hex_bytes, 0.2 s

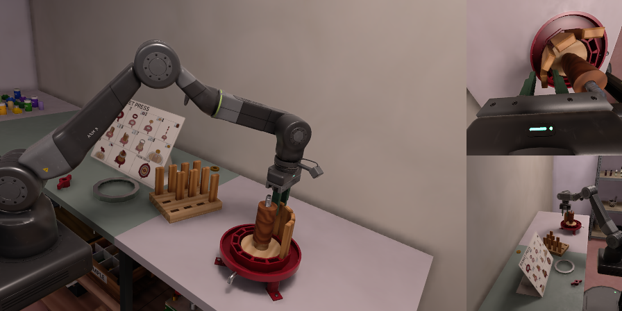R 179 473 817, 0 100 0, -60 0 -80, 34. Base. Camera 643, 4 38 93, 99 -11 0

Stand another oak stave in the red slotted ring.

7FD802742800800800B09800800800
